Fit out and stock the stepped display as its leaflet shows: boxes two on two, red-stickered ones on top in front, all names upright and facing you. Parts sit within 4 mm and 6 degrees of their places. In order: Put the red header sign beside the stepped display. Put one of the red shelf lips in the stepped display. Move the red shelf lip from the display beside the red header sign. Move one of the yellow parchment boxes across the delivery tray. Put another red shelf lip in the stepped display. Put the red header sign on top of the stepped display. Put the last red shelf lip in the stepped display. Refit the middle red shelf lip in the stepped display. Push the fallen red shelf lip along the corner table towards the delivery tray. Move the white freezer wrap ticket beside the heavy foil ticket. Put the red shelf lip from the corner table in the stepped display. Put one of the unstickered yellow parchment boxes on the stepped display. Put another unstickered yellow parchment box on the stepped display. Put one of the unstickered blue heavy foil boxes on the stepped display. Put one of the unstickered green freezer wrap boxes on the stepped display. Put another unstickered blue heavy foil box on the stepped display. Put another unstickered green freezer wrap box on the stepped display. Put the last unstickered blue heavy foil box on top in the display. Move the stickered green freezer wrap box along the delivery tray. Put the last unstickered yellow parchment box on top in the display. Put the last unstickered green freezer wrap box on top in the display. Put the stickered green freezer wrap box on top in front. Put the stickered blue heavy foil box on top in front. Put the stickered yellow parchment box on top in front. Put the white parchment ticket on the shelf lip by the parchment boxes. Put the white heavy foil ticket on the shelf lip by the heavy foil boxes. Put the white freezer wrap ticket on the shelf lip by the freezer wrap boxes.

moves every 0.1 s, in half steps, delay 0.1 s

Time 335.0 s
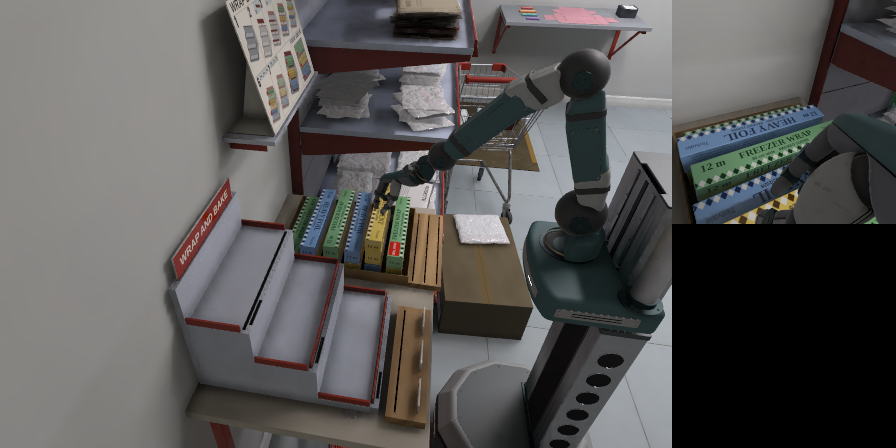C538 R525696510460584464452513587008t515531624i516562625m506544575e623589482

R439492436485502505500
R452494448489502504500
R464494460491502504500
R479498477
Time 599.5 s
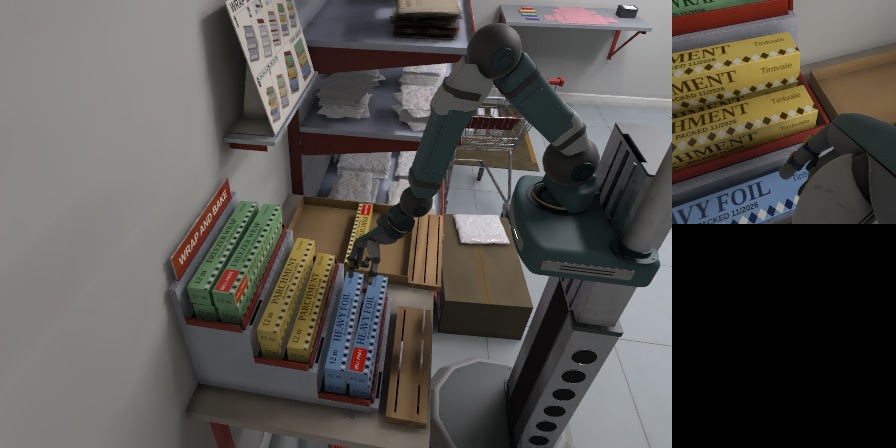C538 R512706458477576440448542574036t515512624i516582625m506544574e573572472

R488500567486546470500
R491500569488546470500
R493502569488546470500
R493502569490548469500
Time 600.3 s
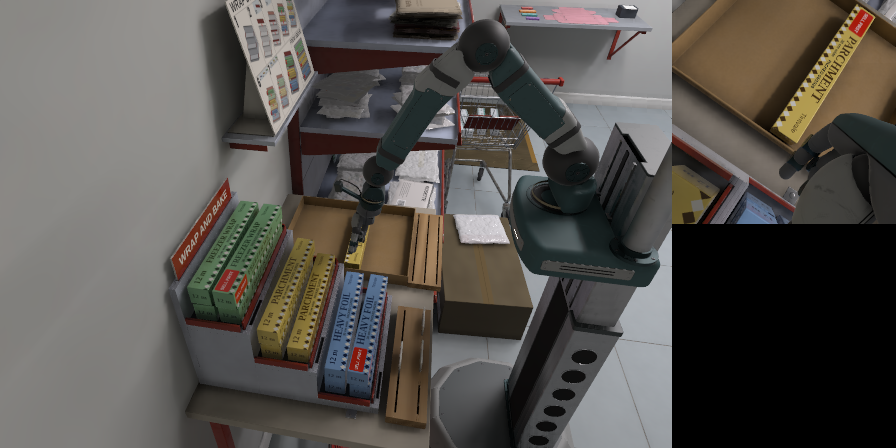C538 R509707485470578445526562574036t515512624i516582625m506544574e570576485

R501506569494548471500
R503508569496548470500
R503508569496548470500
R503510569498550470500
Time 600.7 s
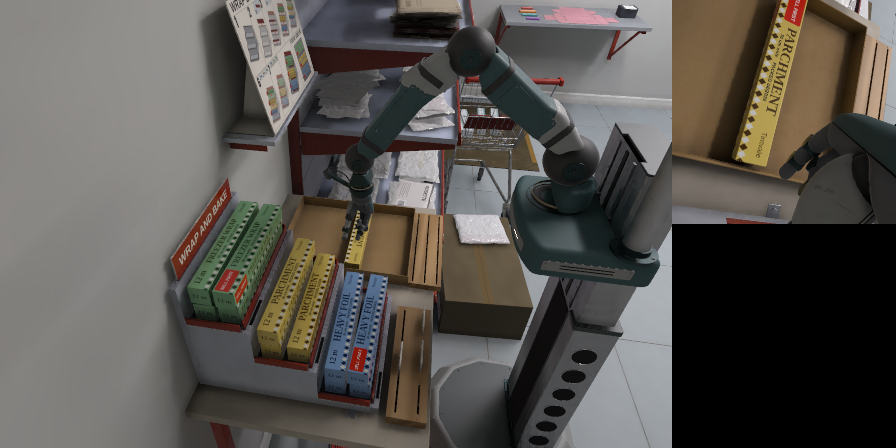C538 R509708500469583454562555557036t515512624i516582625m506544574e566583493

R505512568498548470500
R509512568500548467500
R509512570500548467500
R511516569502546467500
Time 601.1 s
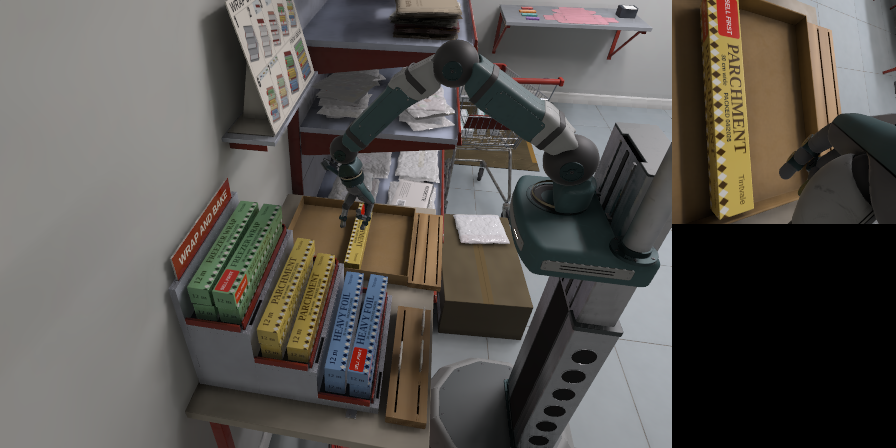C538 R511711515474589463588537529036t515512624i516582625m506544574e561593502

R513520571502546467500
R515526570504546467500
R515538568504542467500
R516548562504538469500
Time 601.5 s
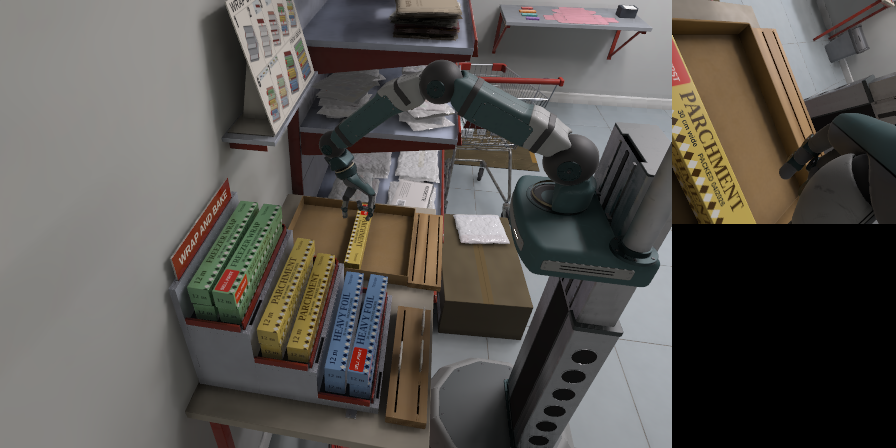C538 R514715531486595472599514498036t515512624i516582625m506544574e557611512

R512552543504526477500
R506548523502514487500
R503530507501506496500
R500512500
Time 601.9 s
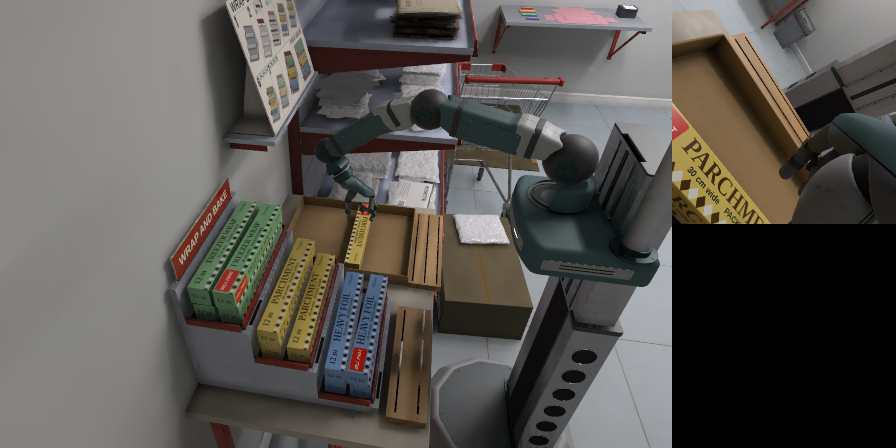C538 R517725539496597475598500482036t515512624i516582625m506544574e556627517

hold
hold
hold
hold
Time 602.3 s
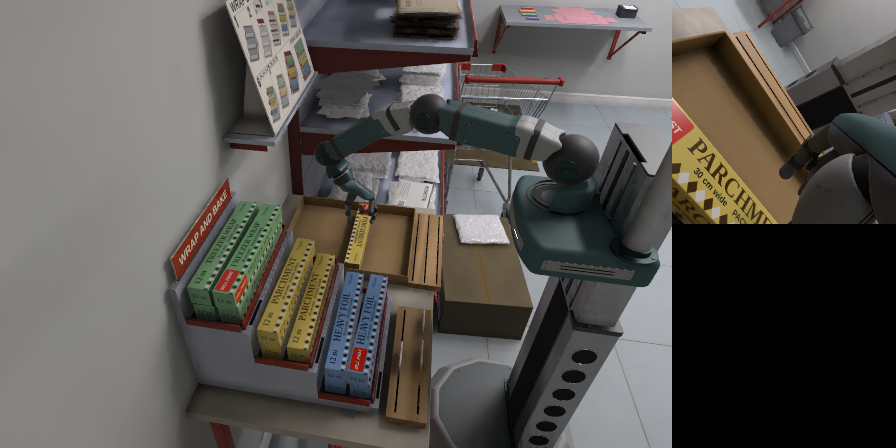C538 R517726539495597475598500482036t515512624i516582625m506544574e556627517

R498518500
R496538501
R498554500
R498554500
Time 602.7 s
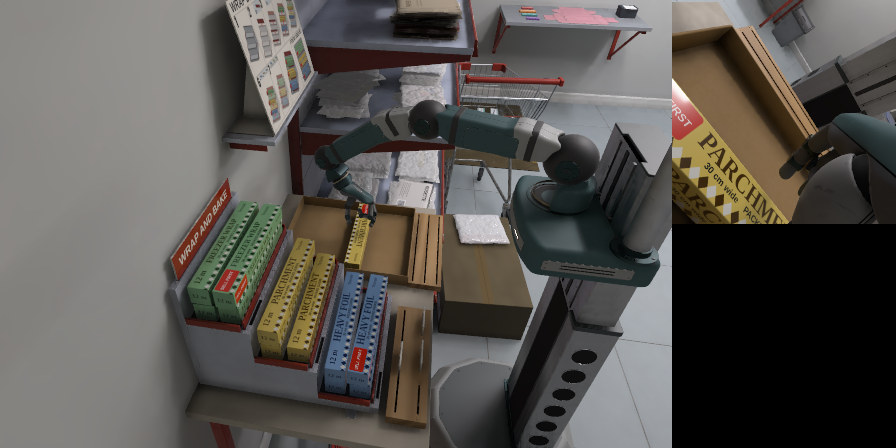C538 R516732539496597475598500482036t515512624i516582625m506544574e556633517

R500546500
R500536500
R500520500
hold
